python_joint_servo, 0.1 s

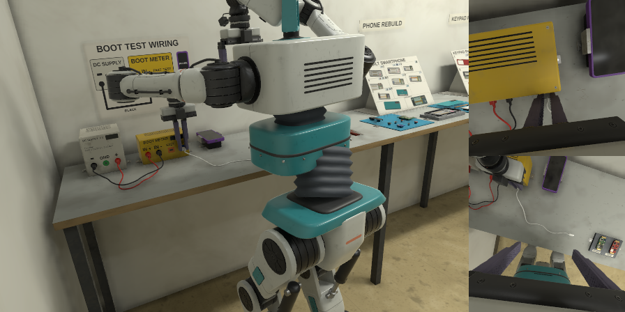R joints 124 12 -83 100 -54 97 -87, 304 9 299, 0 0 -100, 0 -100 0, 128. L joints 91 35 -95 87 91 -85 44, 513 180 50, 0 0 -100, -14 -99 0, 15. Torso joints 328. Base. Camera -615 603 424, 81 -47 -34, -52 -85 -8
right.servo_j([2.173, 0.214, -1.441, 1.748, -0.941, 1.696, -1.527])
right.gripper.move(0.128)
left.servo_j([1.580, 0.614, -1.661, 1.524, 1.586, -1.488, 0.768])
left.gripper.move(0.015)
torso.move(0.328)
base.move(0.000, 0.000, 0.000)

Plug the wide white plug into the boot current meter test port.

right.servo_j([2.170, 0.214, -1.442, 1.745, -0.942, 1.697, -1.531])
left.servo_j([1.577, 0.597, -1.659, 1.489, 1.571, -1.474, 0.751])
left.gripper.move(0.000)
